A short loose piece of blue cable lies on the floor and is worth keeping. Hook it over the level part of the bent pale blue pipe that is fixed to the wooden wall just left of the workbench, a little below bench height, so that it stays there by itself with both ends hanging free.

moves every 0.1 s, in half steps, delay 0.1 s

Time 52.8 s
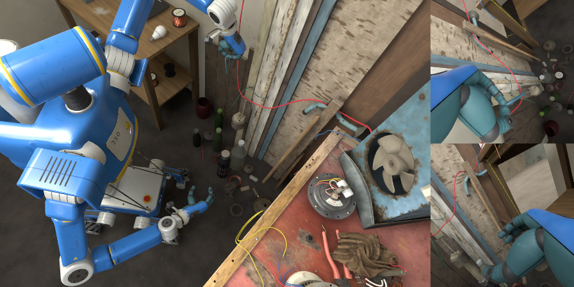C562 R496778335516535592598500482057t515511624i521583625m504583625e388745265 L525682435472589537411462524000t517466607i519450608m507455563e462632480

B527520416
B526519416
B525518420
B524518422
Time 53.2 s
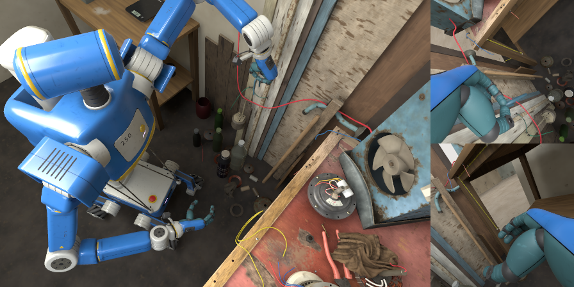C562 R498778319536535587592500462057t515511624i521583625m504583625e378745273 L547682411481589542418462543000t517466607i519450608m507455563e491632470

B523518427
B522517429
B520516434
B518514440
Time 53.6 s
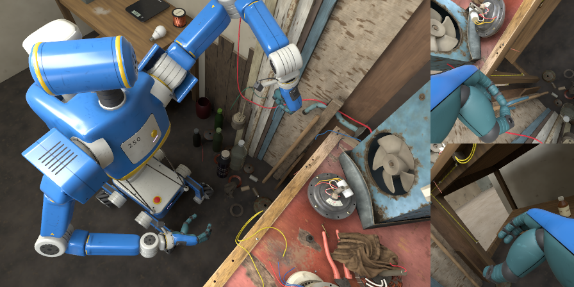C562 R495778303555535576581500442057t515511624i521583625m504583625e369745285 L564682381491589545429462560000t517466607i519450608m507455563e523632452

B517513446
B515511452
B513510459
L496496501 B510508466
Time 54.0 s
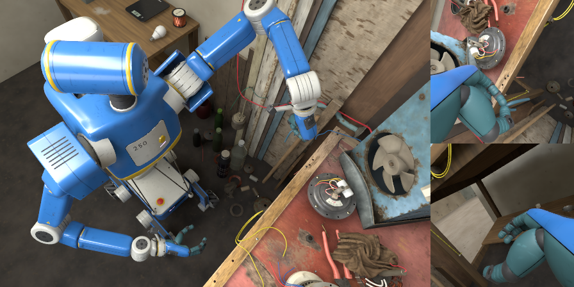C562 R491778290568535565569500428057t515511624i521583625m504583625e363745296 L573682355499589546442462572000t517466607i519450608m507455563e546632430

B507507475
B505505482
B503503490
hold
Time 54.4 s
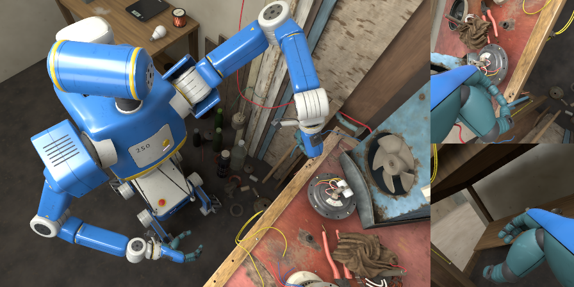C562 R489778286572534561565500424057t515511624i521583625m504583625e362745300 L574682345502589546446462576000t517466607i519450608m507455563e552632424

hold
hold
hold
hold
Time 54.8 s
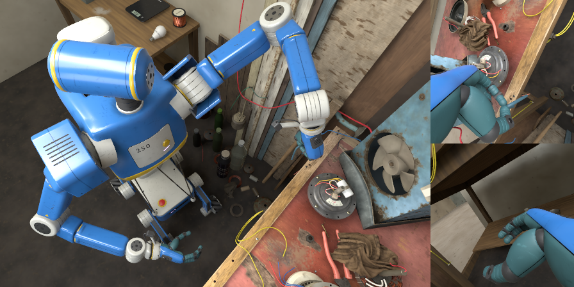C562 R489778286572534560564500423057t515511624i521583625m504583625e362745300 L574682344503589546447462576000t517466607i519450608m507455563e552632423

hold
hold
hold
hold
